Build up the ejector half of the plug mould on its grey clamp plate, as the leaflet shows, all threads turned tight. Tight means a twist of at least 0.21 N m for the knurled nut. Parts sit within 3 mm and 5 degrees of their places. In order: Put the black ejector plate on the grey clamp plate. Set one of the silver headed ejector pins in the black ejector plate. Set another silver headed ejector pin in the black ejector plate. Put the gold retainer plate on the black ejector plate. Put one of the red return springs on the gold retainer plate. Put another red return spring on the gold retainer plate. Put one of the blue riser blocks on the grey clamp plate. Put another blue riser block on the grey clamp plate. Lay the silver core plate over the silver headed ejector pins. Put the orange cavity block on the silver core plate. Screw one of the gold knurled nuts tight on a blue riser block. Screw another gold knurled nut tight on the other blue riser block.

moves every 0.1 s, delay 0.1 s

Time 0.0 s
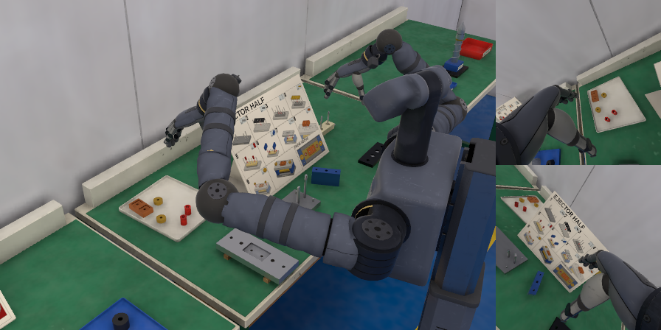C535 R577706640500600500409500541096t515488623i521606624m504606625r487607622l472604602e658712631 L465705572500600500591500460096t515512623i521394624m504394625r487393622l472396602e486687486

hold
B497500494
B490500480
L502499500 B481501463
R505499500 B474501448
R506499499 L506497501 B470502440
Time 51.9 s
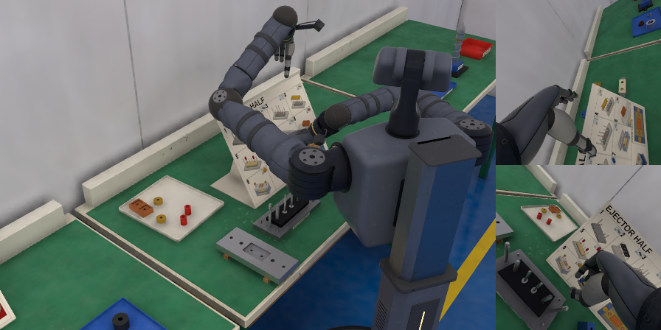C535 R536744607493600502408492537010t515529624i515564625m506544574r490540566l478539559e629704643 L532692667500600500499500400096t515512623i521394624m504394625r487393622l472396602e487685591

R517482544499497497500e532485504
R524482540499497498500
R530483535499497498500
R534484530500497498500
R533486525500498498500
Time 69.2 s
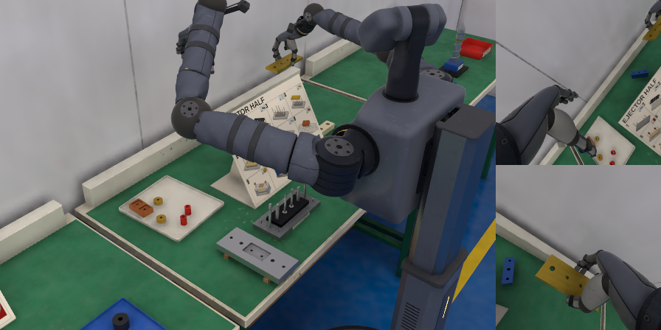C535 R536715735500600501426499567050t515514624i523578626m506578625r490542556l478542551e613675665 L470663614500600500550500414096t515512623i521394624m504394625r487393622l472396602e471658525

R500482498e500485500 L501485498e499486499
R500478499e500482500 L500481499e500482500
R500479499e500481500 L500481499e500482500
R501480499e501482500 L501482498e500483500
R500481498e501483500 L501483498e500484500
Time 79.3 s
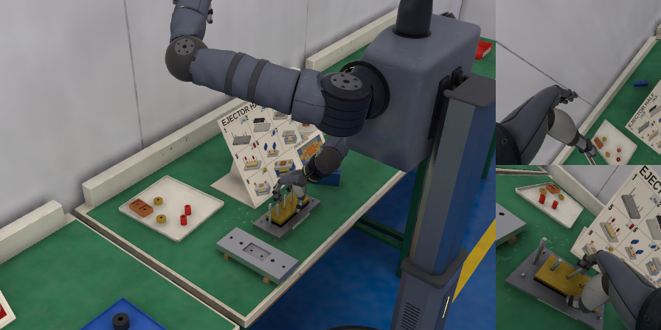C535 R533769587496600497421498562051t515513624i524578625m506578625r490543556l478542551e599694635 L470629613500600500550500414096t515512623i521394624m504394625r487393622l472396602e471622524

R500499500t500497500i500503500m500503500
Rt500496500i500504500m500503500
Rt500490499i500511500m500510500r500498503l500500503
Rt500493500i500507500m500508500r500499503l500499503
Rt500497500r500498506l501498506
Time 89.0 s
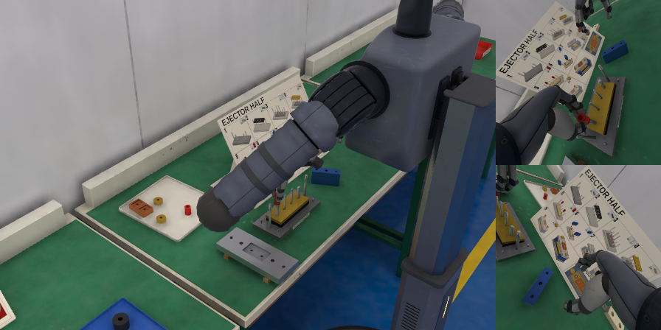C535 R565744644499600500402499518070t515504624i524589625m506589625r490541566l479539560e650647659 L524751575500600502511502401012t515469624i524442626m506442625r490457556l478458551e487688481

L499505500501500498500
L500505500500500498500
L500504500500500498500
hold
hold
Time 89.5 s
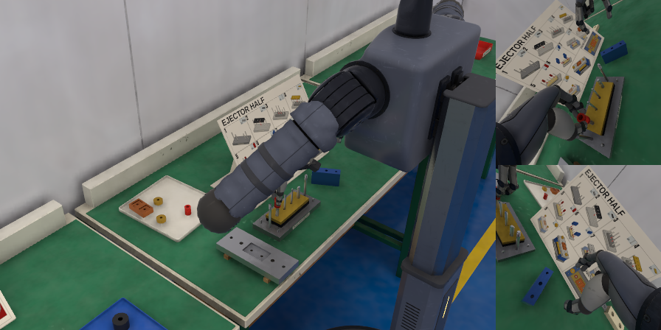C535 R565744644499600500402499518070t515504624i524589625m506589625r490541566l479539560e650647659 L523754575504600503511502401012t515469624i525443626m506442625r490457556l478458551e487688480

hold
L500506500
L500513500
L500517500
L500517499
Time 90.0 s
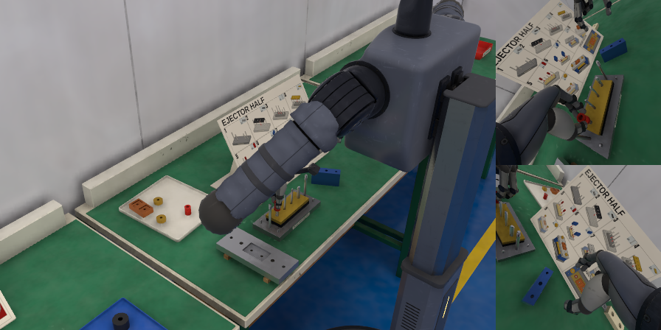C535 R565744644499600500402499518070t515504624i524589625m506589625r490541566l479539560e650647659 L523758576504600503511502401012t515469624i525443626m506442625r490457556l478458551e488689480

L500513499
L500508500
hold
hold
Lt502490497i498507498m500503499
L500500500t501497499i499502499m500501499
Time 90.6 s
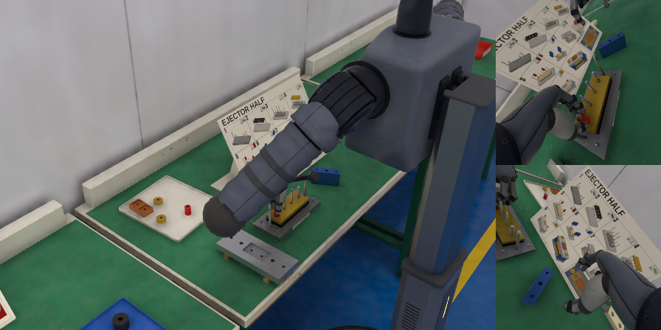C535 R565744644499600500402499518070t515504624i524589625m506589625r490541566l479539560e650647659 L523762575504600503511502401012t515469624i525443626m506442625r490457556l478458551e490691480

Lt500501500i500499500m500499500
Lt500502500i500498500m500498500
Lt500503500i500497500m500497500
Lt500504500i500496500m500496500
Lt500507500i500489499m500490500r500502503l500502504
Lt500503500r500501503l500501503
Li499494500r500502507l501502506
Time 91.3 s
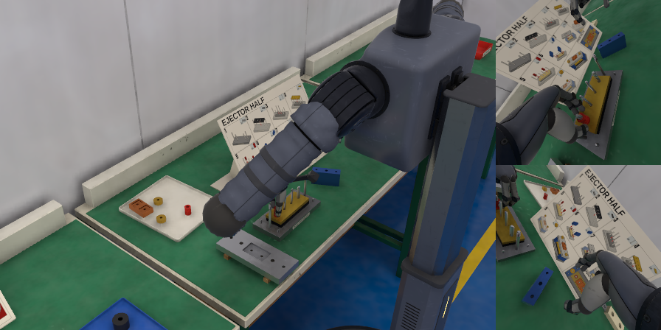C535 R565744644499600500402499518070t515504624i524589625m506589625r490541566l479539560e650647659 L523763575504600503511502401028t515477624i525434626m506434625r490458558l478460553e490691480

L500499500i499498500r500500504
L500493500t500502500i499497500m500497500r500500504l500500503
L500484500i500498500r500500502l500500502
L498473500
L494465501r500500502e486485500
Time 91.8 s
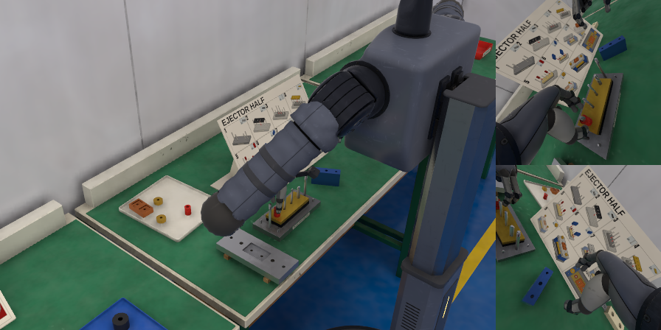C535 R565744644499600500402499518070t515504624i524589625m506589625r490541566l479539560e650647659 L523758575504600503511502401035t515478624i524428625m506428625r490459564l478461558e489690480

L479470504500498501500r500501501l501500501e483480500
L461481507500497501500r500501501
L450494509499497500500l500500501
L446502510500496500500
L445506511500496501500
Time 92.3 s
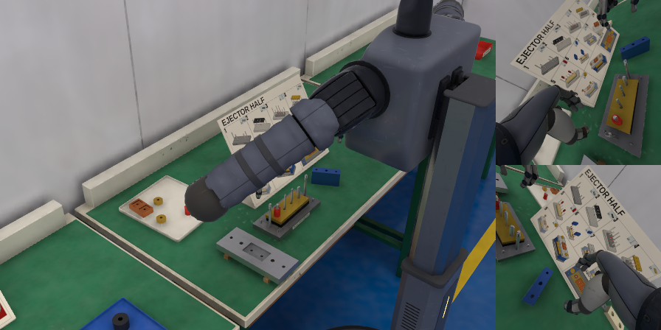C535 R565744644499600500402499518070t515504624i524589625m506589625r490541566l479539560e650647659 L506747579503600503515502401036t515479624i524428626m506428625r490460566l479461559e481680480

L445507510500496502500
L446507510500496502500
L447507510500496501500
L446506510500496501500e491489516
L446507510500496501500e491489519
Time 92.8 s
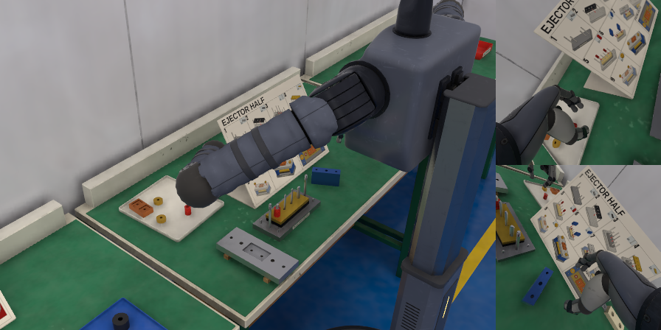C535 R565744644499600500402499518070t515504624i524589625m506589625r490541566l479539560e650647659 L476751584501600502523502403036t515479624i524428626m506428625r490460566l478461560e477674484

L453515509499496501500
L462526507500497501500
L478528504500498501500
L492525501
L500516500
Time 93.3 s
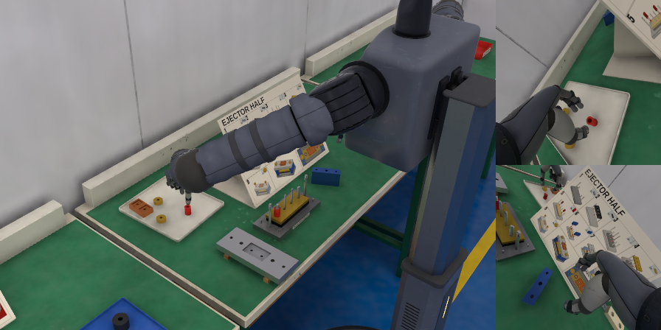C535 R565744644499600500402499518070t515504624i524589625m506589625r490541566l479539560e650647659 L456762588500600502528502404036t515479624i524428626m506428625r490460566l478461560e475673495

L501506499
hold
hold
L500508500
L501515500
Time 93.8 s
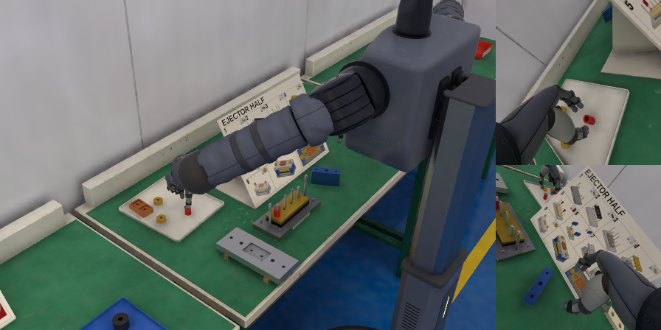C535 R565744644499600500402499518070t515504624i524589625m506589625r490541566l479539560e650647659 L456765588499600502528502404036t515479624i524428626m506428625r490460566l478461560e476675497

L502516500
L500512500
L499507500
hold
hold
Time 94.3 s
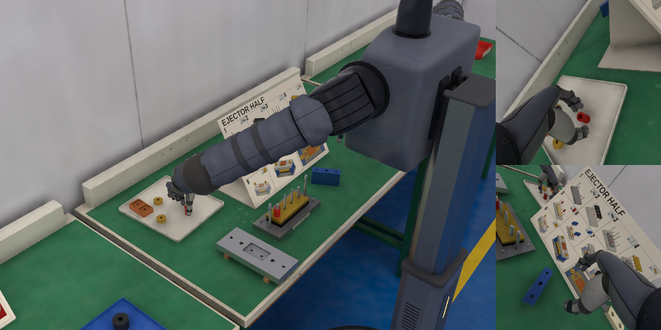C535 R565744644499600500402499518070t515504624i524589625m506589625r490541566l479539560e650647659 L456772588499600502528502404036t515479624i524428626m506428625r490460566l478461560e478678500

hold
Lt500495500i500506500m500505500
hold
Lt500495500i500506500m500505500
Lt500495500i500506500m500505500
Lt500496500i500506500m500505500
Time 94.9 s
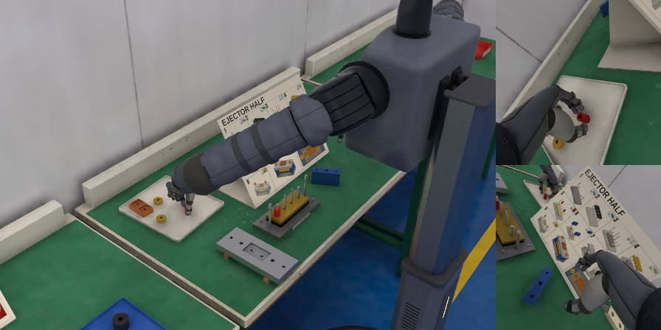C535 R565744644499600500402499518070t515504624i524589625m506589625r490541566l479539560e650647659 L456771588499600502528502404024t515473624i524434626m506433625r490460566l478461560e478678500

Lt500496500i500506500m500505500
Lt500496500i500506500m500505500
Lt500495500i500506500m500505500
Lt500500499i500501499m500505500
Lt500498499i499502499m500501500
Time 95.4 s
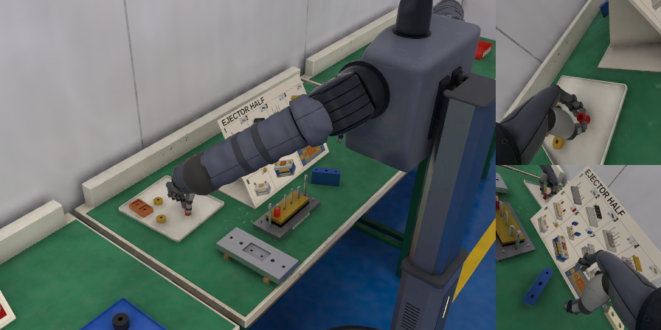C535 R565744644499600500402499518070t515504624i524589625m506589625r490541566l479539560e650647659 L456771588499600502528502404014t515470625i525441627m506440626r490460566l478461560e478678500

Lt501490497i499506498m500502498l500500499
Lt502484496i498509498m500504498r500500497l501500497
hold
Lm499505498r500500497l501499497
Li498509497r500500497l501500498
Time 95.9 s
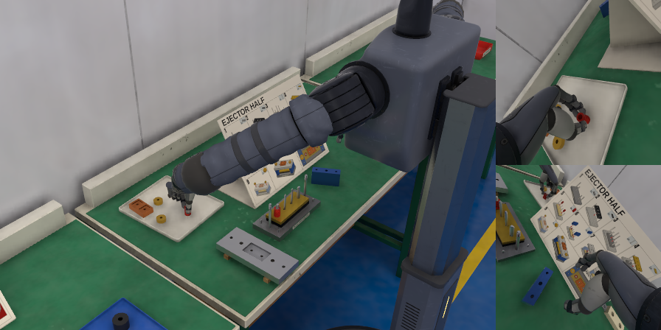C535 R565744644499600500402499518070t515504624i524589625m506589625r490541566l479539560e650647659 L456771588499600502528502404012t514468624i524442626m507441625r490460563l479461557e478678500

Ll500500498
Lr500500497l500500498
hold
Lm500506497r500499497l500499498
L506498498t502486496l500499498
L516494496t502485496i498510497l500499498
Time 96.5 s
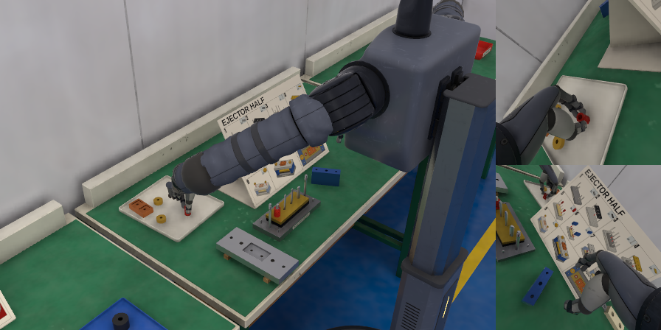C535 R565744644499600500402499518070t515504624i524589625m506589625r490541566l479539560e650647659 L456771588499600502528502404011t514468624i524442626m506441625r491460559l479460553e478678500

L528489493r499499499
L539483491r499499499l500499499
L546479490t502484495i498510496
L548478491t503483494m500507497r500499499e506504476
L549478493t503482494i498511496
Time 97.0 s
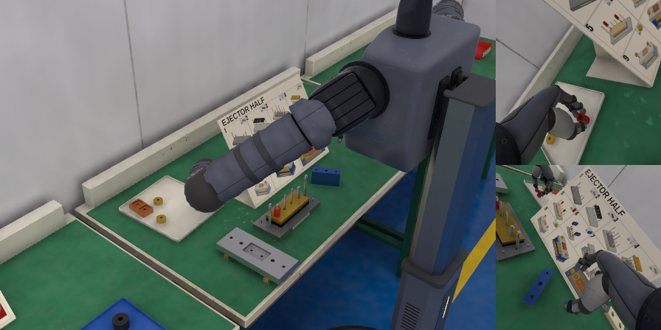C535 R565744644499600500402499518070t515504624i524589625m506589625r490541566l479539560e650647659 L472764584499600502528502404011t514468625i524442626m506441625r490458557l478458551e481682488

L549479495r500499499
L550479497
L550478500
L550478505
L549478509
